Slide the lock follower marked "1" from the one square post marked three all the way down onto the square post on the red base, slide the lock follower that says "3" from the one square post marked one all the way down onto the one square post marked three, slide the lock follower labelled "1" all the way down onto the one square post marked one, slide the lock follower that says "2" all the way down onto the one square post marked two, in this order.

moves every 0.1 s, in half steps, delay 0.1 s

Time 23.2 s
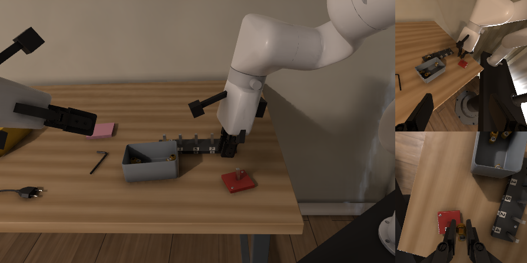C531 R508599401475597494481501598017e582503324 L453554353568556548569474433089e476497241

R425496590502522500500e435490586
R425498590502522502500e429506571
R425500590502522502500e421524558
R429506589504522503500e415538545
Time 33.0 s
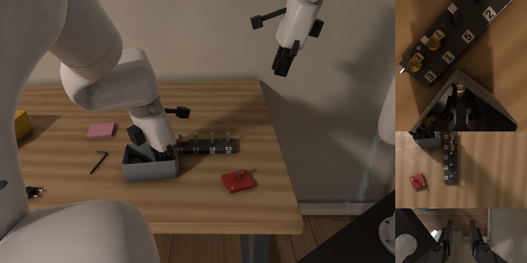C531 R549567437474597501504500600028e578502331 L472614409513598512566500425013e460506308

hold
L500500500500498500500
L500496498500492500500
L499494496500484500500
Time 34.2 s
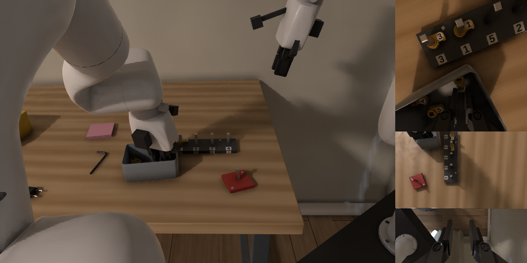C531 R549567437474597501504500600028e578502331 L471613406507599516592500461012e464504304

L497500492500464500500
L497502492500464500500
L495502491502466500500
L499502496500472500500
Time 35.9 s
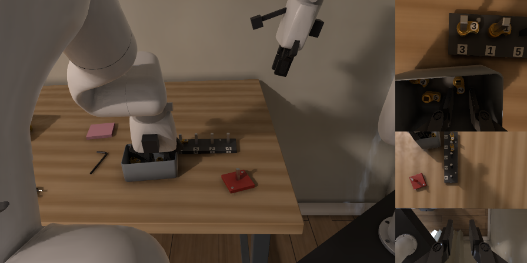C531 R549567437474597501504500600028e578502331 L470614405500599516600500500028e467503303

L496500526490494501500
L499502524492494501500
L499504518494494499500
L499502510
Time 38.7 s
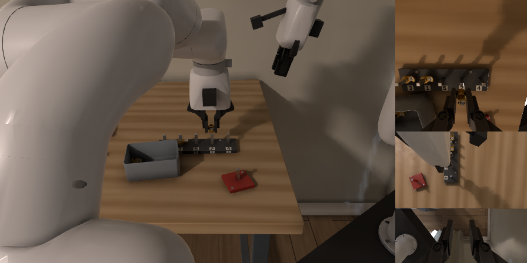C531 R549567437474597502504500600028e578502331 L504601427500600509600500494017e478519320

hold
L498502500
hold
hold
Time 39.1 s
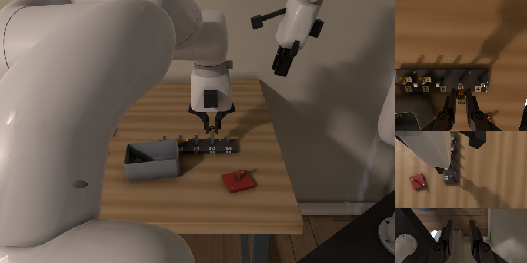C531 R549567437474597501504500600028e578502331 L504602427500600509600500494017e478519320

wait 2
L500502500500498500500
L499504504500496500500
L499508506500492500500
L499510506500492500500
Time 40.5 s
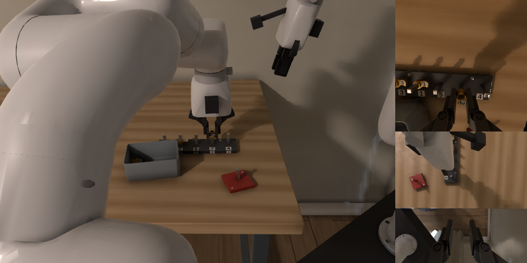C531 R549567437474597501504500600028e578502331 L504607428500600509600500501017e478521322

L498514500
L498514500
L498512500e508502499
L498512500
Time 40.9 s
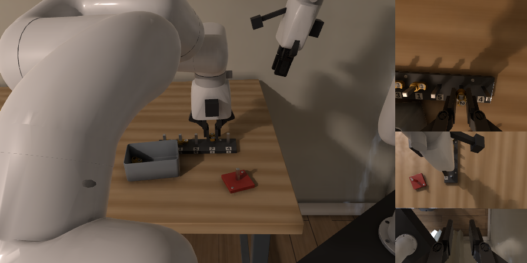C531 R549567437474597501504500600028e578502331 L504609428500600509600500501017e478522323

L500512500
L498512502
L498514500
L498512500
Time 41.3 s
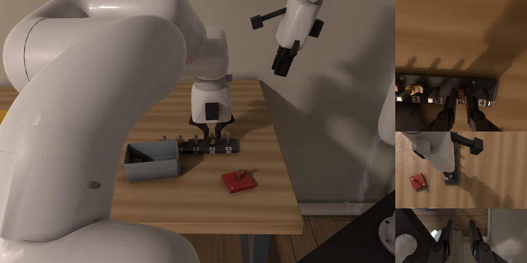C531 R549567437474597501504500600028e578502331 L504611428500600509600500501017e480523323

L498508500
hold
hold
L500502502500500500511
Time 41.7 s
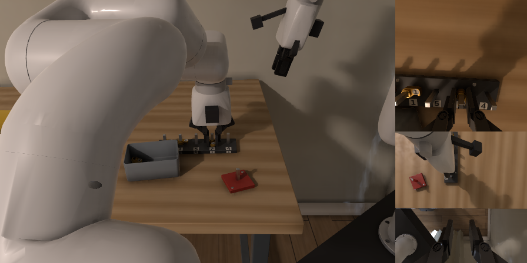C531 R549567437474597501504500600028e578502331 L504613428500600509600500501017e480523323

hold
L500502500
hold
L504498499
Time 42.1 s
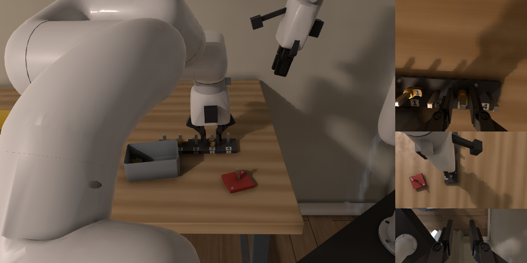C531 R549567437474597501504500600028e578502331 L504613429500600509600500501028e479523323

L504484499
L504464501
L500436502
L498422498500500500516
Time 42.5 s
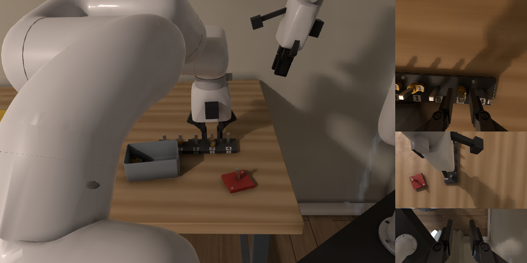C531 R549567437474597501504500600028e578502331 L504606429500600509600500501028e479521322

L495412481
L493402465500500500540
L486406441500500500533
L482424427500500500533
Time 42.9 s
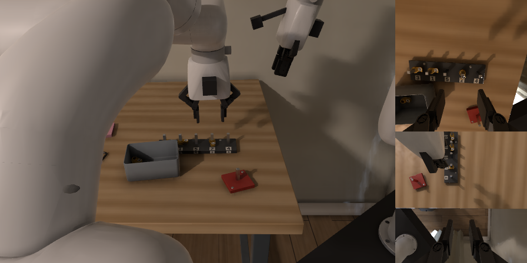C531 R549567437474597501504500600028e578502331 L503590424500600510600500501065e478515317

L483454433
L489470452
L494488473
L498494488
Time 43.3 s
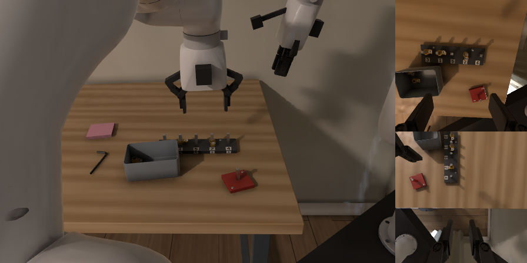C531 R549567437474597501504500600028e578502331 L500581412500600510600500501089e475504304

hold
hold
hold
hold
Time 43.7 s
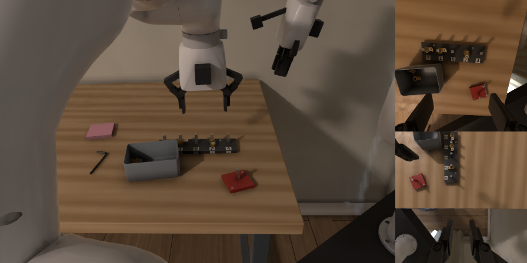C531 R549567437474597501504500600028e578502331 L500580411500600509600500501089e474504303

L500500500
hold
hold
hold
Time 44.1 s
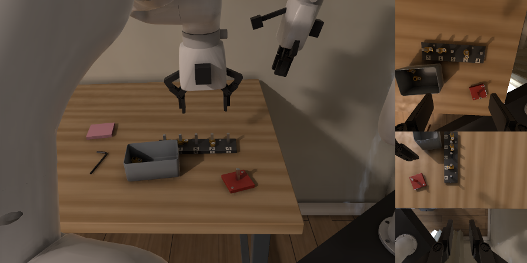C531 R549567437474597501504500600028e578502331 L500580411500600509600500501089e474504303

done
